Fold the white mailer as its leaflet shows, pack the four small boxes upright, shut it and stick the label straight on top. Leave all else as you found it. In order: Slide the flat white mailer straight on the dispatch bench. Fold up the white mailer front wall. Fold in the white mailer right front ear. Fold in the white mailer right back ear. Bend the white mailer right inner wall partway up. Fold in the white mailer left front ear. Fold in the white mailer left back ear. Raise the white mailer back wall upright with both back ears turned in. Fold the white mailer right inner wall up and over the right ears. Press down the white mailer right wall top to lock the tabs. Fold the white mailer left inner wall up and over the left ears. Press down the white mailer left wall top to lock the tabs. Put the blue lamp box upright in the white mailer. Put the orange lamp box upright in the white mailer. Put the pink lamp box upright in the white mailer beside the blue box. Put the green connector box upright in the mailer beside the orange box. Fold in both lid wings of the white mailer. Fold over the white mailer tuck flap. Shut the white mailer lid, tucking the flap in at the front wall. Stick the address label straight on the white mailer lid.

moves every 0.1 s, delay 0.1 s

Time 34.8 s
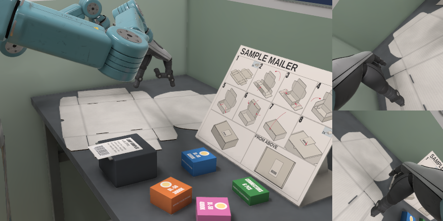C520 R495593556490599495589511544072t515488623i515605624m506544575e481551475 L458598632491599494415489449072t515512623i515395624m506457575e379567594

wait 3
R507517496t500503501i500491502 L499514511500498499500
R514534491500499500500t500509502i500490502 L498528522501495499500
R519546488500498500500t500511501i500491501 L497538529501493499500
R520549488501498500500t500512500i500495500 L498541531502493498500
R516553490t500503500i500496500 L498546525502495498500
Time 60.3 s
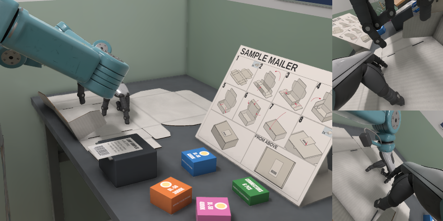C520 R450605562500600501575500566049t516503624i515591626m506543574e470564482 L463628579493599488423502564067t516512622i515404626m506457575e384573582

R513502490499509502500t500508490i500491486 L491498499500499503500
R519502484499515502500t500512483i501489483e504501490 L487489502501495502500t494495500i500503501
R520502480499518502500t500509486i501491488e504500489 L485487508502489500500t499499500i500504501
R522503480499519502500t500506492i501497495 L484492514503484499500t505504501i501493499
R523506482499519503500t500503497i500497499 L486499517503482499500t506505501i501490498e470511508
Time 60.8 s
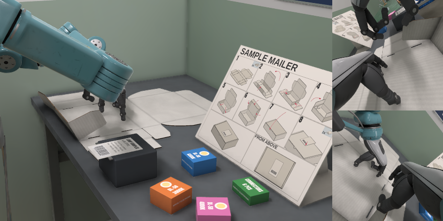C520 R457605556497600499586503550030t516515609i516577609m506543574e472564479 L458625580492599490418499558061t509507623i514405626m506457575e376578584

R525507484499519503500t500503499 L487501517503482499500
R525508485499519503500t500501499i501496499m500500499 L487500516503482499500t502501500
R526509487499519503500t500501500i500499500m500501500 L486500516504482498500t501501500
R526510490499519503500m500500501 L486501516504483498500i500499500
R527511493499519502500i500501500m500500501 L487502517503483499500
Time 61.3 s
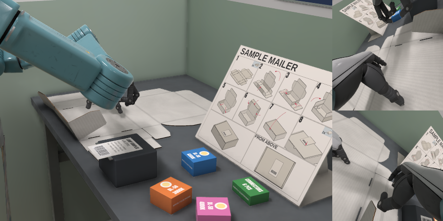C520 R470609547491600500598509518025t516519606i517573607m506544574e472566473 L451624589497600494404499528071t515512623i515395624m506457575e361584586

R528513495500519502500 L487502517503482499500
R528514497500519503500 L489508514503485499500
R529515499500519503500e498498508 L493519508503490499500
R529516500500519502500 L497524504502495500500
R529517500500519502500 L499522501
